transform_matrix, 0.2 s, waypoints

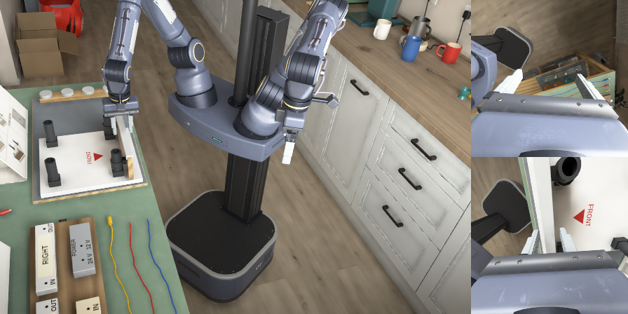R 408 -175 973, 0 0 -100, 83 -55 0, 42. L 355 417 1196, 0 0 -100, 87 50 0, 110. Base. Camera 1200 806 1879, -65 -42 -63, -60 79 9
right matrix: 0.552 0.834 0.001 0.408 0.834 -0.552 0.001 -0.175 0.001 0.000 -1.000 0.973; gripper: 0.042
left matrix: -0.498 0.867 0.001 0.355 0.867 0.498 -0.004 0.417 -0.004 -0.001 -1.000 1.196; gripper: 0.110
base: 0.000 0.000 0.000

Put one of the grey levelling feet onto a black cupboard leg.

right matrix: 0.552 0.834 -0.001 0.398 0.834 -0.552 0.000 -0.192 0.000 -0.001 -1.000 0.993; gripper: 0.062
left matrix: -0.498 0.867 0.001 0.356 0.867 0.498 -0.003 0.417 -0.003 -0.001 -1.000 1.196
